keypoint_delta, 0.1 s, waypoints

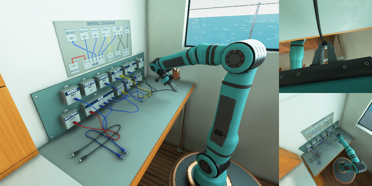R 243 452 959, 58 77 -27, 41 1 91, 11. Camera 531, -2 44 90, 100 4 0

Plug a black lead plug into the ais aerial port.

R455460476529499586500498570
